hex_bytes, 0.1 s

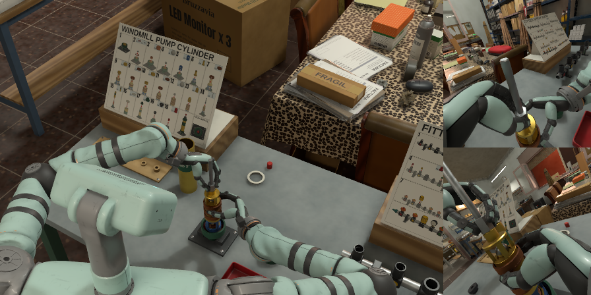R -36 1067 887, -92 22 33, 33 0 94, 39, tips 13 15 104, 21 66 105, 5 67 105. L -41 989 889, 31 85 -41, -80 0 -60, 11, tips 13 -27 104, 20 -50 105, 5 -52 105. Base. Camera 1214, -1 69 72, 100 1 0

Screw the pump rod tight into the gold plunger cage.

800800800800800800B4E8008008008008008008008008007F87FE7FD73F7FF936FFF800800800800800800800800800800800800
